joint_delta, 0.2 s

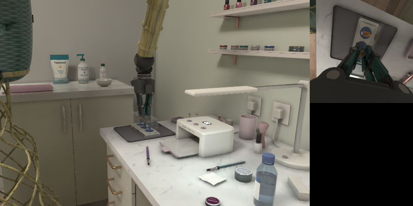R joints 108 15 31 110 91 34 -5, 628 -73 98, 1 0 -100, 100 -1 1, 14. Torso joints 799. Camera 126 -1118 394, 46 86 -22, 88 -47 1

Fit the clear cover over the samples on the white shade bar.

R506474484518419491596486
